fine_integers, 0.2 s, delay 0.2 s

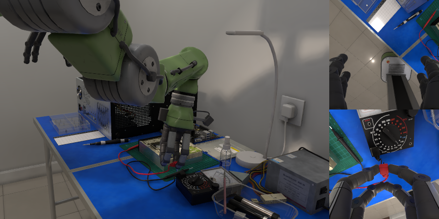R 386 -229 85, -22 11 -97, -88 -46 15, 10, tips 18 -13 145, 18 13 145, -18 5 145, -18 -5 145. L 498 191 312, 0 0 -100, 0 -100 0, 126, tips 18 74 147, 18 -74 147, -18 -74 147, -18 74 147. Camera -286 -394 428, 93 25 -28, 27 -96 2
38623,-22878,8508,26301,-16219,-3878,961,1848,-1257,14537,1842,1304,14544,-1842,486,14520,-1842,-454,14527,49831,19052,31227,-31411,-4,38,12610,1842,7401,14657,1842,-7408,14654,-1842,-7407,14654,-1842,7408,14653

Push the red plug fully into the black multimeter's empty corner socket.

35185,-27551,7456,23898,-16316,-5086,0,1844,1158,13216,1842,-2141,12496,-1842,-2776,12174,-1842,2812,12177,49846,19047,31226,-31409,-4,19,12610,1842,7400,14657,1842,-7408,14654,-1842,-7407,14654,-1842,7408,14653
